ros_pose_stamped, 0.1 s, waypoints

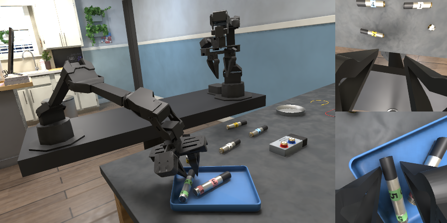R 579 -156 23, 1 34 -94, 67 69 26, 30. L 374 132 236, 0 0 -100, -6 -100 0, 41. Camera 1051 -428 370, -87 41 -29, 45 89 -10
right_pose: {position: {x: 0.5786, y: -0.1556, z: 0.0229}, orientation: {x: -0.355, y: -0.919, z: -0.162, w: 0.057}}
right_gripper: {position: 0.0301}
left_pose: {position: {x: 0.3744, y: 0.1324, z: 0.2357}, orientation: {x: 1.000, y: -0.028, z: 0.002, w: 0.002}}
left_gripper: {position: 0.0410}

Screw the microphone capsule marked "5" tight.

right_pose: {position: {x: 0.5651, y: -0.1599, z: 0.0629}, orientation: {x: -0.354, y: -0.919, z: -0.165, w: 0.054}}
left_pose: {position: {x: 0.3741, y: 0.1325, z: 0.2355}, orientation: {x: 1.000, y: -0.028, z: 0.003, w: 0.001}}
left_gripper: {position: 0.0407}
